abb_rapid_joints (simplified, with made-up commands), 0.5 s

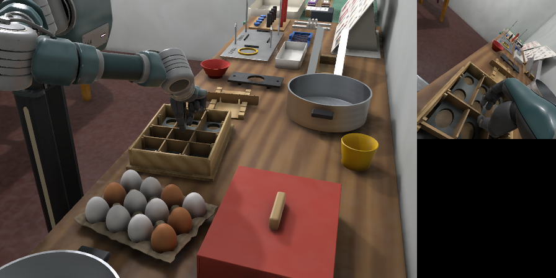R joints 102 60 -117 118 -55 44 121, 402 -93 68, -1 9 -100, -9 99 9, 17, tips 15 30 124, 24 61 125, 6 61 125, -10 42 58, -22 40 53. Torso joints 660. Base. Camera 747 -964 566, -27 82 -50, 95 31 0
MoveAbsJ [102.1,60.5,-116.9,117.9,-55.4,44.2,120.7], v10, fine, tool0;
g_MoveTo 16.8;
Set_thumb [14.8,29.6,124.3];
Set_index [23.9,61.4,125.5];
Set_middle [6.0,61.5,125.4];
Set_ring [-9.9,42.0,58.3];
Set_little [-21.7,40.3,52.6];
Set_torso [659.9];
Set_base [0.0,0.0,0.0];

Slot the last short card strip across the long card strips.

MoveAbsJ [104.7,41.9,-116.7,114.6,-57.8,36.4,135.4], v300, fine, tool0;
g_MoveTo 20.4;
Set_thumb [14.8,29.0,124.2];
Set_index [23.9,64.0,125.6];
Set_middle [6.0,63.9,125.5];
Set_ring [-9.8,40.2,65.0];
Set_little [-21.3,39.2,57.6];
Set_torso [661.1];
Set_base [-0.1,-0.2,0.0];
